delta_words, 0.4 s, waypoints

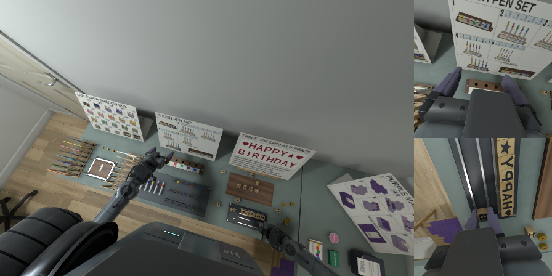R 336 973 -254, 1 100 0, 26 0 96, 23. L -250 776 173, 18 74 65, 96 0 -26, 94. Base. Camera 1005, 0 95 31, 100 0 0

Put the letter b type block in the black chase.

R right 3 tipaway 0 open 10 L right 0 B500500500
